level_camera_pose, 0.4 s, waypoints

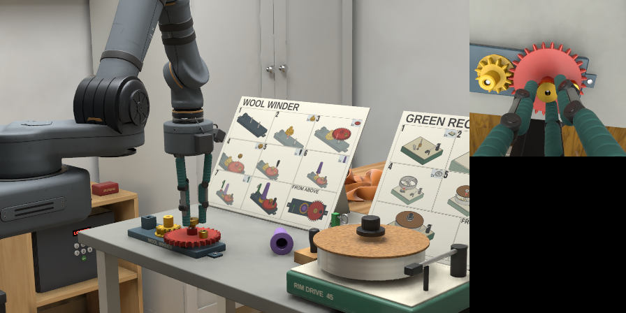R -99 413 1565, 0 100 0, 100 0 3, 28. Base. Camera 482, 0 18 98, 100 2 0
R475603641500600500600500503028 B500500500

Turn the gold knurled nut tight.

R475603641500600500597500475024
